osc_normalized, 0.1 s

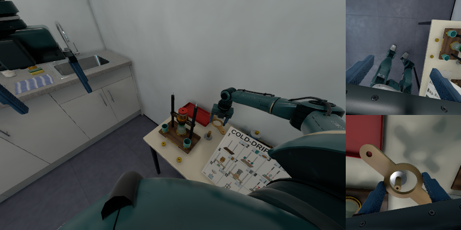R 477 -446 118, -1 1 -100, -64 -77 0, 71. L 389 152 514, 0 0 -100, 33 -94 0, 110. Base. Head -18 45. Camera 106 -26 665, 67 -22 -71, -32 -95 0

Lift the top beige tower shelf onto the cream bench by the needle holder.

[-0.017, -0.058, -0.107, 0.001, -0.003, -0.069, -0.10, 0.000, 0.000, 0.000, 0.000, 0.000, 0.000, -1.00, 0.000, 0.000, 0.000, 0.000, 0.000]
